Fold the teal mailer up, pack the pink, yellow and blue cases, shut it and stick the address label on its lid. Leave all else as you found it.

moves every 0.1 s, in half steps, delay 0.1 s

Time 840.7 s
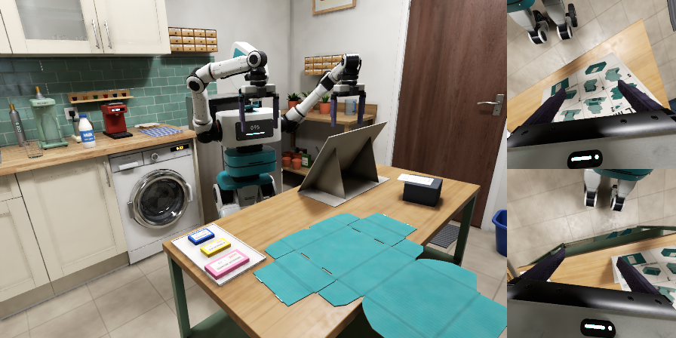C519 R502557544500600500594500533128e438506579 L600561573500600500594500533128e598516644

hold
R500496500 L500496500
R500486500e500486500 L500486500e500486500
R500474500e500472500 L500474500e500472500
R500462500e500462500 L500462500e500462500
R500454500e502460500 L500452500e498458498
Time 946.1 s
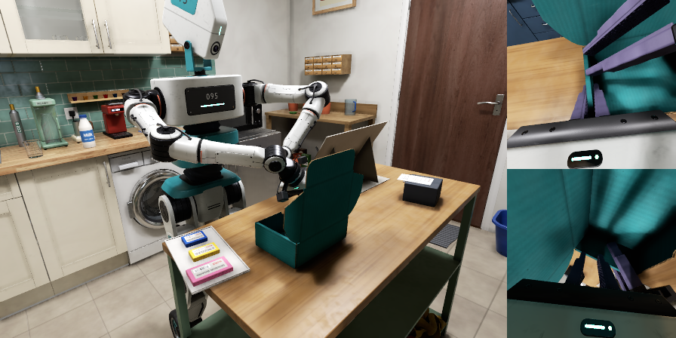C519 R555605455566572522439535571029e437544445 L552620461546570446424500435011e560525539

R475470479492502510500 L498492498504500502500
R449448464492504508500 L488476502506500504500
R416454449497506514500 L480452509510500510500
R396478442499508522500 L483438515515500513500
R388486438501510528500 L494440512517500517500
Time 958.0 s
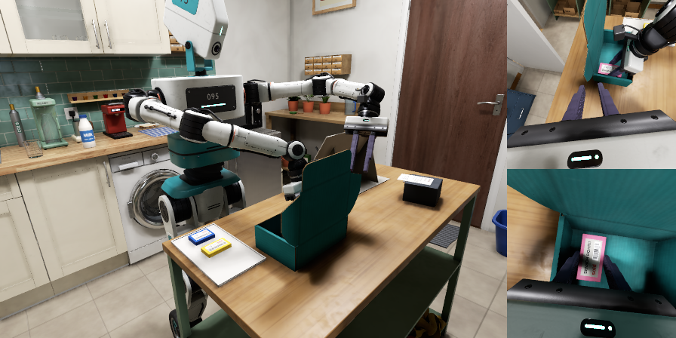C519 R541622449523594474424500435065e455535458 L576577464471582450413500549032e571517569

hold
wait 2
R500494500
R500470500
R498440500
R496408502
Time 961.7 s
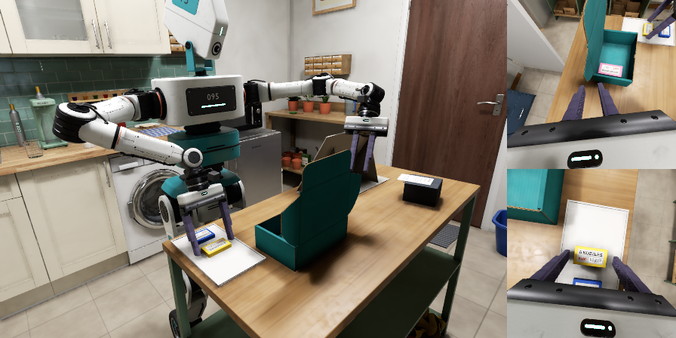C519 R464621435521594474424500436106e386525431 L576577464472582450413500549032e571517569

hold
hold
R500500498500500500470
hold
hold
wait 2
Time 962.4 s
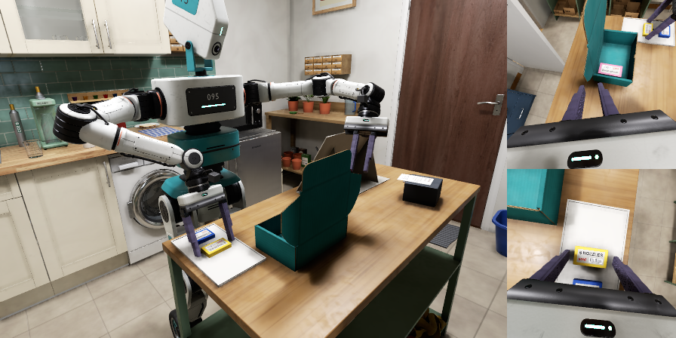C519 R465621434522594474424500436106e386525431 L576577464471582450413500549032e571517569

hold
hold
hold
R500500500500500500495
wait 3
R502488500
R506466498
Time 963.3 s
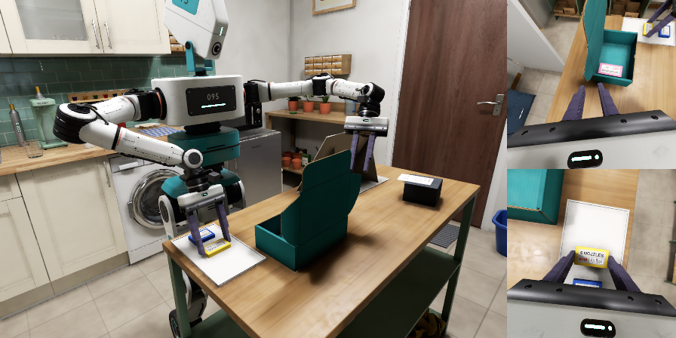C519 R465621434522594474423500436079e385525431 L576577464471582450413500549032e571517569

R526442487e514466499
R555424474e534452497
R583422461
R598436452
R607454468
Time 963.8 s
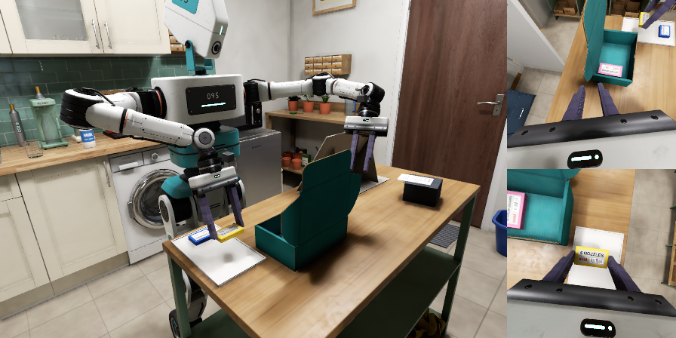C519 R481603426521594475423500436079e397516431 L576577464472582450413500549032e571517569

R608468504
R608480538e607490518
R608486560
R599498564498498498500
R578520561
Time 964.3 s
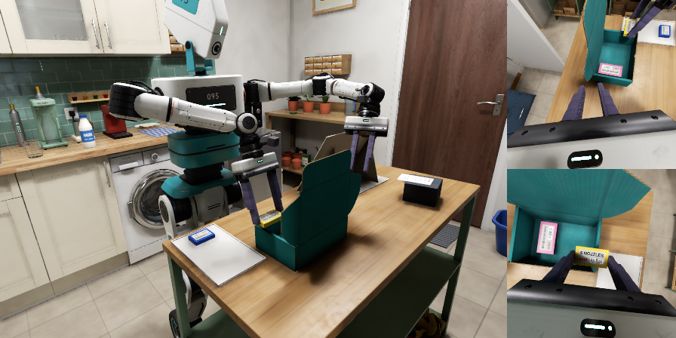C519 R508597434521594474424500436079e420514434 L577577464472582450413500549032e571517569

R550540542
R521556519
R504566502
R498570498
R498562500
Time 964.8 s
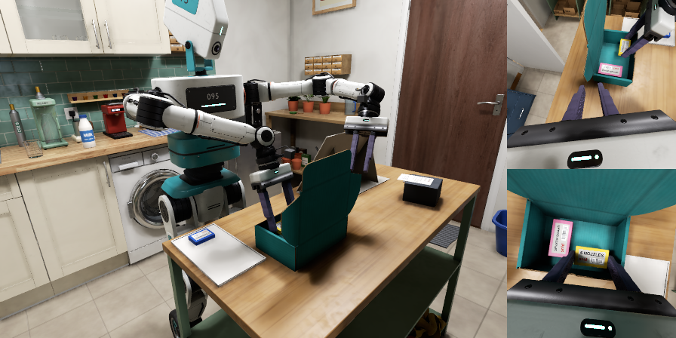C519 R516613441522594474424500435079e434524440 L576577464472582450413500549032e571517569

R500548500
R500534502
R500524500
R500516500
R500508500
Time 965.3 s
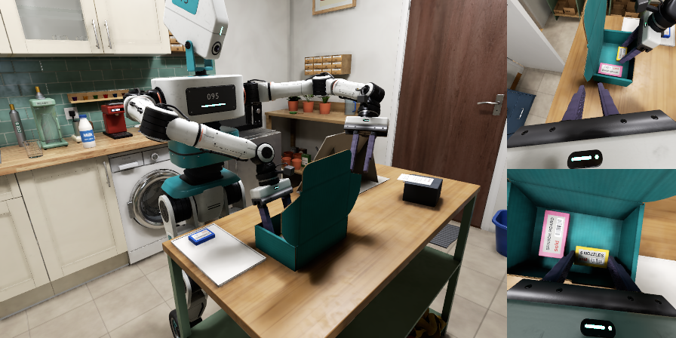C519 R516622441522594474424500435079e435529440 L576577464471582450413500549032e571517569

hold
hold
R498502500500500500510
R498500500500500500508
hold
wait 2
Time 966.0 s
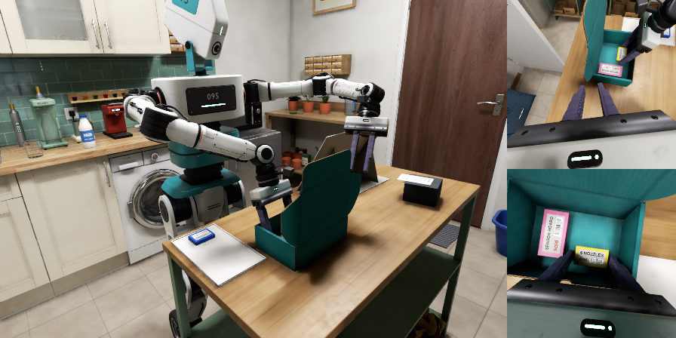C519 R516622441522594474424500435089e435529440 L576577464471582450413500549032e571517569

R502500500
hold
hold
R500482500
R500454500e498468496
R498422498500502500500e492448494 Le500504502
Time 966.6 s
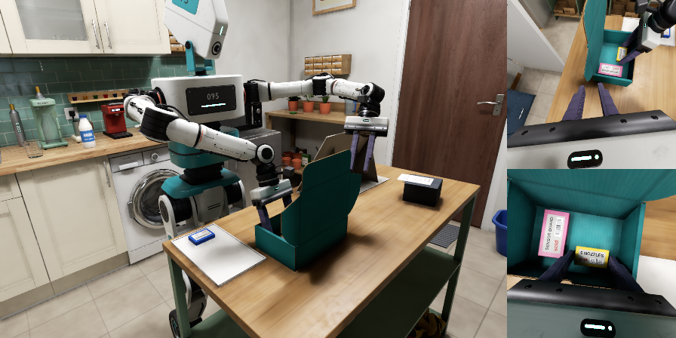C519 R516619441522594474424500435087e434526440 L576577464471582450413500549032e571517569

R494398498500504502500
R470408491500520500500
R427450479500544500500
R397482470502562500500
R387492468502568502500
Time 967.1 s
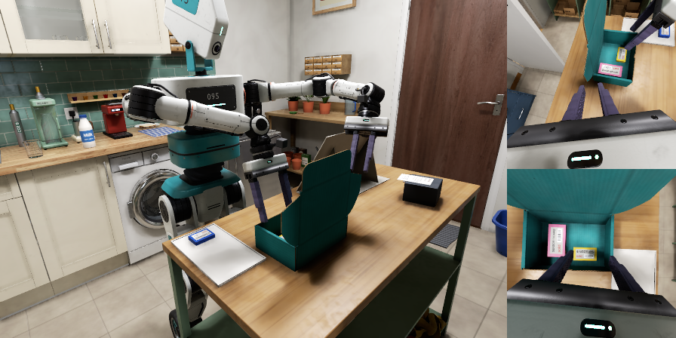C519 R506600438516594470411500454087e425515436 L576577464471582450413500549032e571518569

R389496476500570502500e453486486
R396502490498570502500e462488489
R404510514500570502500
R417522539500570502500
R426530557500570502500
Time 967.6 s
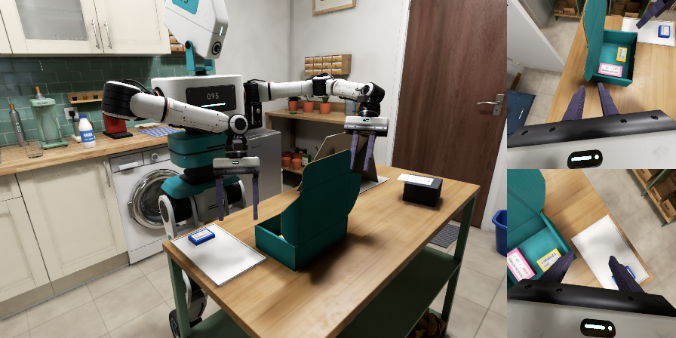C519 R480600436497594466401500510087e415513433 L576577464471582450413500549032e571517569

R428530565500570502500
R444524554500556502500
R467514531500534502500e504506500
R483508517500518502500
R488504510500512500500
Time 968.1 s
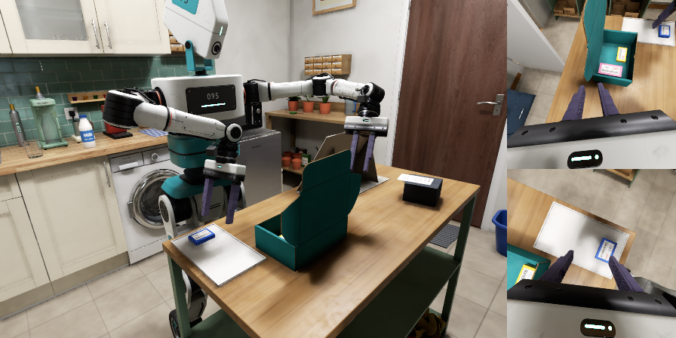C519 R464606449480594472419500559087e416518433 L576577464471582450413500549032e571517569

R488506510502510500500
R488506510502512500500
R488504512500512500500
R490504512500512500500
R490504512500510500500
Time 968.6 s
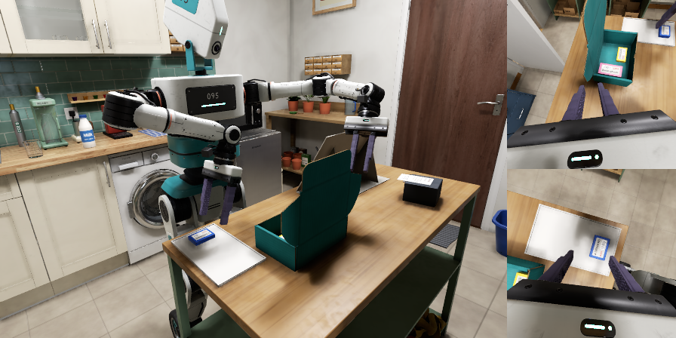C519 R461607453476594475427500569087e416519433 L576577464471582450413500549032e571517569

R499506520e492560498 Le500500498
R503506524502504500500e478636503
R486506509500514500500e459668516
R478504493498516502500e463614517
R486502493e482546511
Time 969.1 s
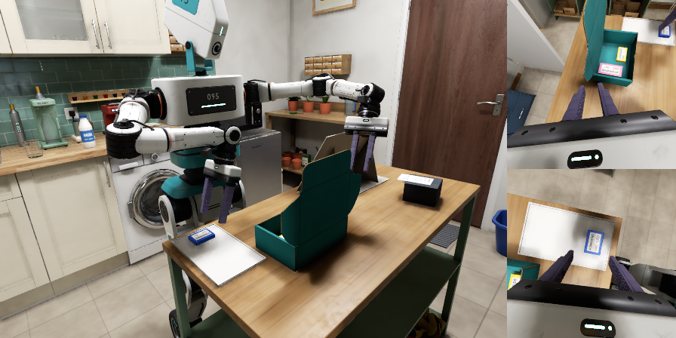C519 R460608457475594478433499574087e412542434 L577577464471582450413500549032e571518569

hold
hold
R492510492500502500489e490490494
R483520483e476482489
R479526481500504498500e474488493
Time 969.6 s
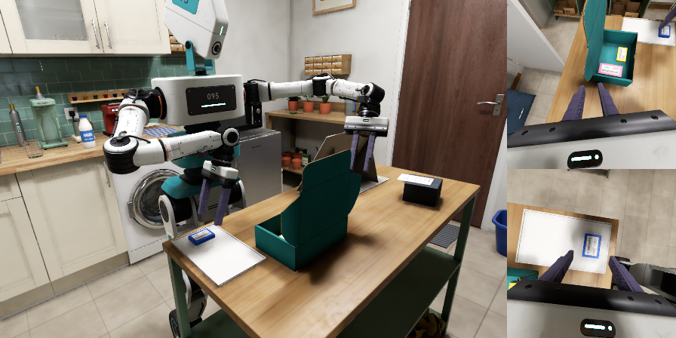C519 R457610455473594478436499577087e409547435 L577577464471582450413500549032e571518569

R479526483
R479530483500502500500
R481534483
R486534489
R492528492
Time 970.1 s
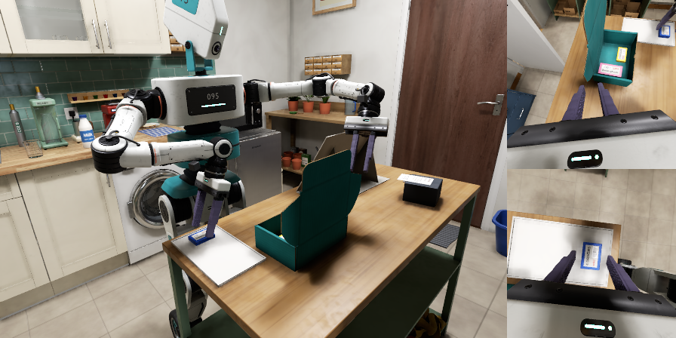C519 R452617450473594479438500578076e401547434 L576577464471582450413500549032e571518569

R498516496
hold
R500500500
hold
R500500500500500500470
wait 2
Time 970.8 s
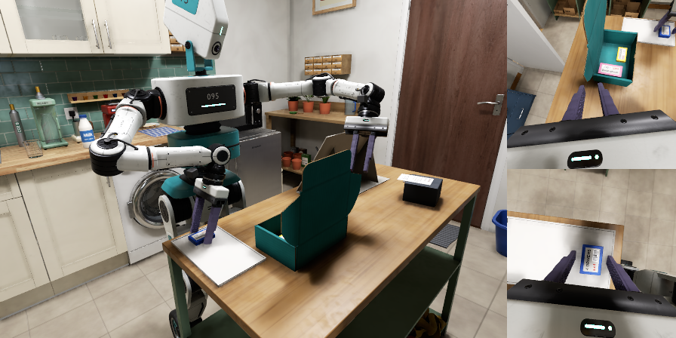C519 R451621449473594479438500578076e400548435 L576577464471582450413500549032e571518569

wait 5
R500500500500500500495
hold
hold
hold
R500498500
R502482500500498500500
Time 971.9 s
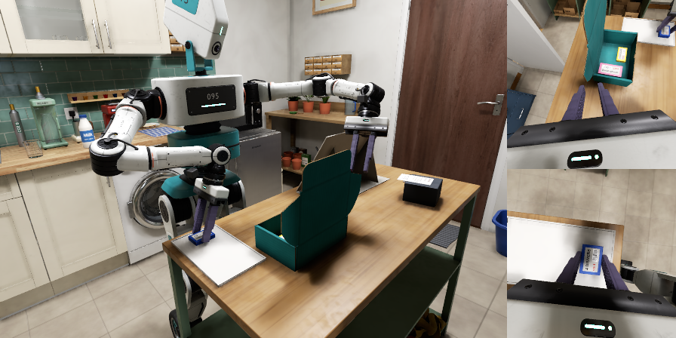C519 R451621449473594479438500578049e400548435 L576577464471582450413500549032e571518569

R510462494500492500500
R533440479500470500500
R557428466500448500500
R566442455498438500500
R568464453498436500500
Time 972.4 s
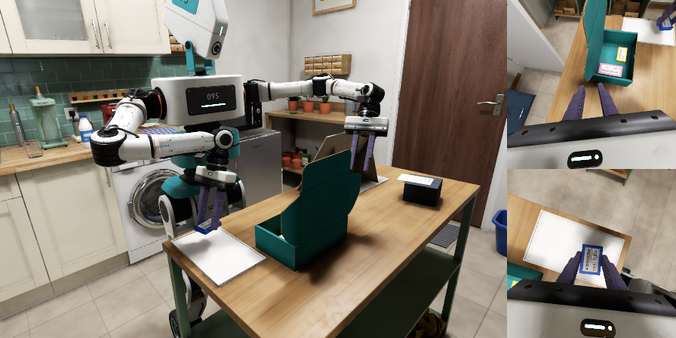C519 R461607442482594471415500553049e404540432 L577577464471582450413500549032e571518569

R566476453500436500500
R566478453500436500500
R566478455500436498500
R568478457500436498500
R577480463500438498500e514478499
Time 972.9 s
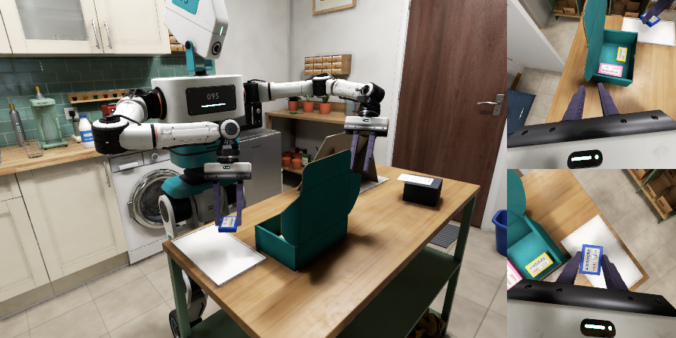C519 R477601431499594466400500502049e407534432 L576577464471582450413500549032e571518569

R587484475500440500500e530482503
R604488488498442500500e550486508
R618490499500444498500
R622492505500446498500
R618496505500450498500
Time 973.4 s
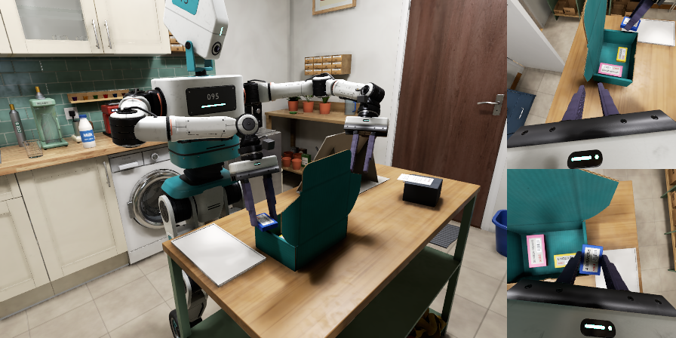C519 R505598427516594471413500450049e418530433 L576577464472582450413500549032e571518569

R598510502500470498500
R574530499
R542550500498498498500
R514564499
R500570500
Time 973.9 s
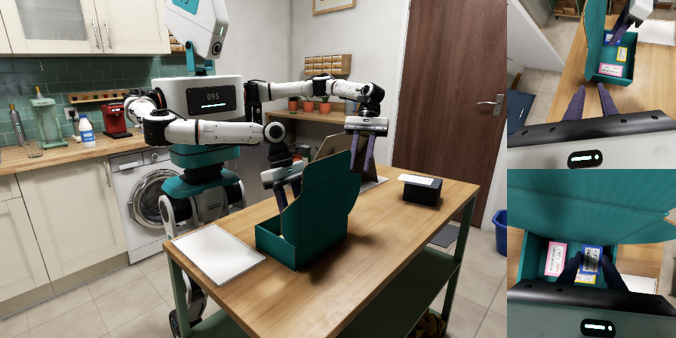C519 R525605427522594474424499435049e435533441 L577577464472582450413500549032e571518569

R496568500
R498556502
R500542502
R500530500
R500522500
